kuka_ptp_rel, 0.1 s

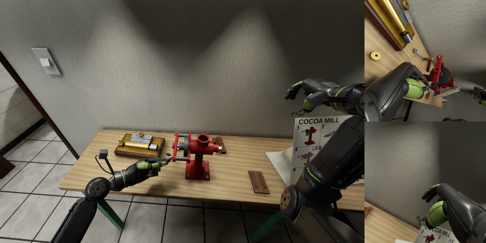R joints 47 15 16 120 19 -105 -7, 530 -330 349, 47 0 -88, 88 0 47, 46, tips 15 16 124, 24 77 126, 6 77 125, -10 40 66, -21 39 60. L joints -8 23 -3 119 79 -48 73, 414 93 150, 12 -97 18, -81 1 58, 0, tips 15 -39 125, 16 -56 125, 6 -45 63, -10 -43 56, -22 -41 51. Torso joints 426. Base. Head 4 40. Camera 107 5 605, 77 6 -64, 7 -100 0

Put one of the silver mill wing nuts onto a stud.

L: GRIP(8.1)
L: SET_thumb({thumb_x -0.1, thumb_y 9.2, thumb_z 0.2})
L: SET_index({index_x -0.1, index_y -7.5, index_z 0.3})
L: SET_middle({middle_x 0.1, middle_y 0.1, middle_z 1.7})
L: SET_ring({ring_x 0.1, ring_y 1.2, ring_z 2.1})
